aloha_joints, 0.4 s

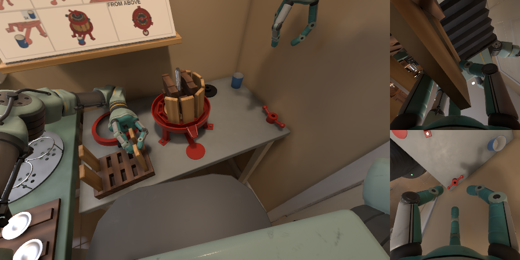R joints 132 39 -123 65 -103 124 -143, 545 -368 328, 0 1 -100, 47 -88 0, 53, tips 0 -34 146, 30 17 146, -30 17 147. L joints 87 19 -123 61 -76 156 -105, 382 117 123, -95 -30 -10, 30 -95 0, 4, tips 0 17 145, 5 -4 144, -5 -4 144. Torso joints 253. Base. Head -11 51. Camera 101 -16 523, 61 -12 -78, -19 -98 0
[1.522, 0.339, -2.146, 1.062, -1.333, 2.723, -1.840, 0.03, 0.000, 0.017, 0.145, 0.005, -0.004, 0.144, -0.005, -0.004, 0.144, 2.301, 0.688, -2.149, 1.128, -1.803, 2.161, -2.494, 0.37, 0.000, -0.034, 0.146, 0.030, 0.017, 0.146, -0.030, 0.017, 0.147, 0.253, 0.000, 0.000, 0.000, -0.195, 0.891]

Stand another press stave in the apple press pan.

[1.521, 0.332, -2.140, 1.055, -1.328, 2.714, -1.829, 0.24, 0.000, -0.012, 0.127, -0.028, 0.016, 0.110, 0.028, 0.016, 0.111, 2.301, 0.688, -2.149, 1.128, -1.803, 2.161, -2.494, 0.37, 0.000, -0.034, 0.146, 0.030, 0.017, 0.146, -0.030, 0.017, 0.147, 0.253, 0.000, 0.000, 0.000, -0.194, 0.891]
